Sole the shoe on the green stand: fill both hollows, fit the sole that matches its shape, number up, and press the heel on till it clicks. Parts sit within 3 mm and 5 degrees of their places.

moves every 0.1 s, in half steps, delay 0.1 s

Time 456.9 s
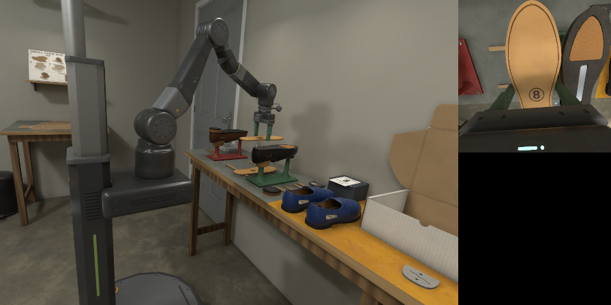C513 R548550540500600501553500415085e479441501

R548490417500502500500
R537494434
R527496453
R513498475
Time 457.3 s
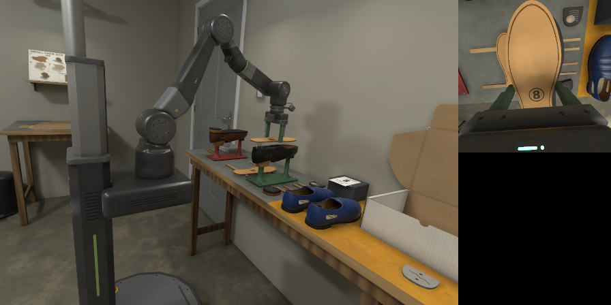C513 R558548524500600501552501415085e484441495

hold
hold
hold
R498498499
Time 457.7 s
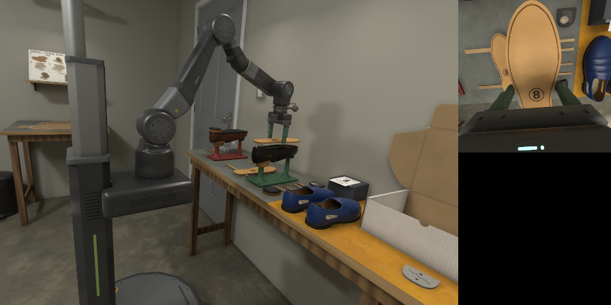C513 R559548522500600501552500415085e484441494

hold
R498504499500502500500
R497516501
R497524501
R498522499
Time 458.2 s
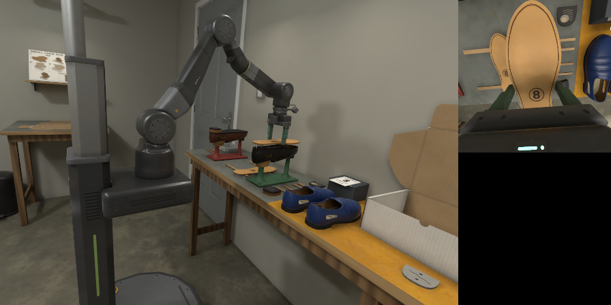C513 R559551522500600500552500414085e485442495

R498518499
R498516499
R498512499
hold
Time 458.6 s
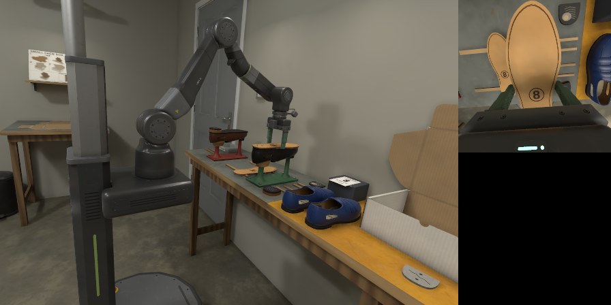C513 R559555522500600500551500414085e487444496

hold
hold
R498498499500500500515
hold
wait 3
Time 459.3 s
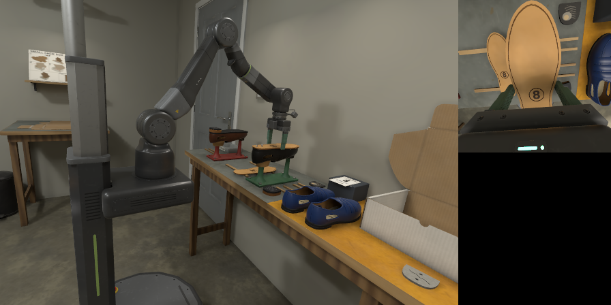C513 R559555522500600501551500414100e487444496

hold
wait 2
R498476499
R497452493500498500480
R490436470500496500500
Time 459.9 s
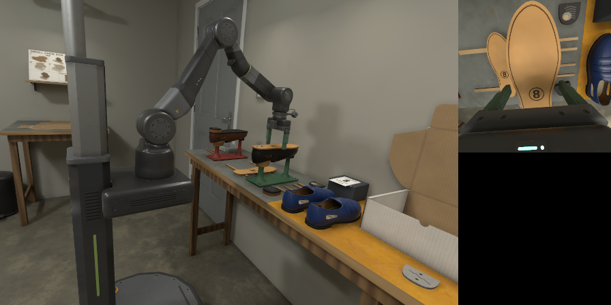C513 R559552522500600500552500414100e485442495

R487440442500494500500
R483466415500492500500
R478500401500492500500
R477524398500492500500
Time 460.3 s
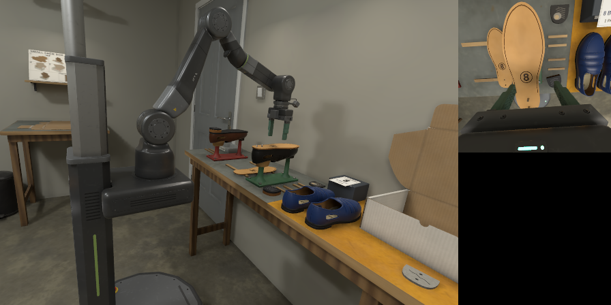C513 R556543509500600501556501417080e479436486

R478536401498490499500
R480554409498490499500
R481570422500492500500
R487588446500492500500
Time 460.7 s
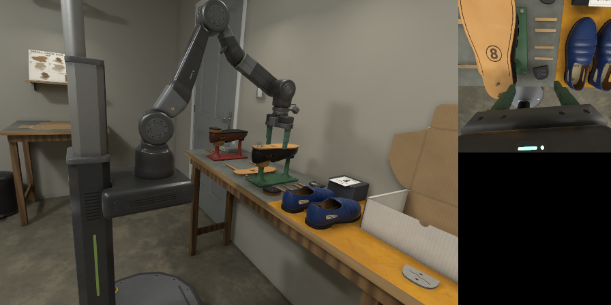C513 R552552489500600501561500421080e481436479

R493600470497492501500
R496606488497490501500
R497606498500492500500
R497598501501494498500
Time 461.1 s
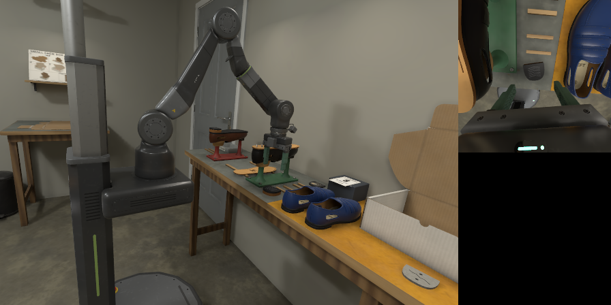C513 R551577483499600500567501425080e495445482

R497586501501496498500
R497568501
R497550501
R498532499
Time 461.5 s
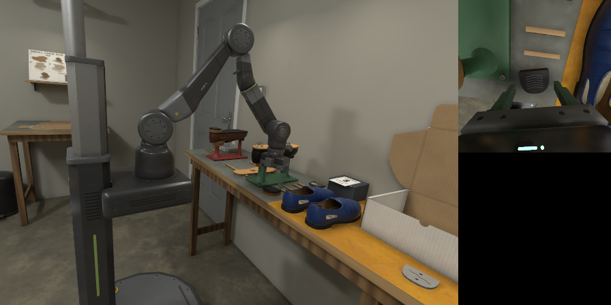C513 R551591483500600501568501427080e505453485

R498520499
R498508499
hold
hold
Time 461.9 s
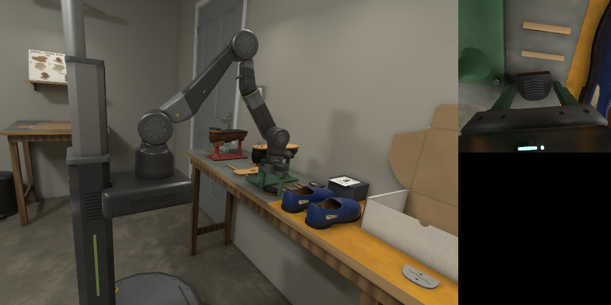C513 R551595483500600501568501427080e507455486

hold
hold
R499500502
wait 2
R497498501
hold
R497498501500500500460
R497498501500500500460
R498498499500500500460
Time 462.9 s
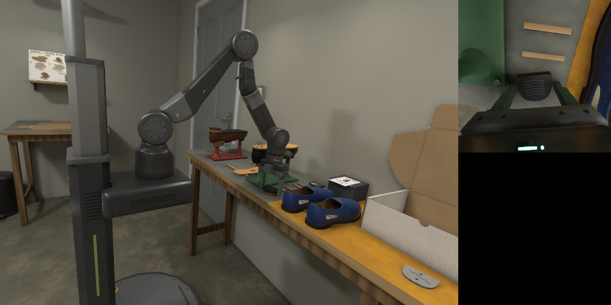C513 R551595483500600501568501427080e507455486

hold
R498500499498500499460
R497500501498500499490
R497500501500500500490
